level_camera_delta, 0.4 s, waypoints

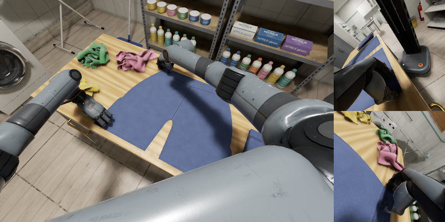R -8 663 658, 4 100 8, -77 -2 64, 40, tips 17 18 124, 26 75 125, 6 75 125, -15 76 121. L -314 667 331, 0 100 0, -89 0 46, 40, tips 17 -18 123, 26 -74 124, 6 -74 124, -15 -76 121. Base. Head -18 60. Camera 1484, 0 87 50, 100 0 0

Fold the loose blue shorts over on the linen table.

R500504500500499501500t500502500i500498500m500498500r500498500 L500502500499499500501t500499500i500500501m500499500r500502500 B500500500 E502499
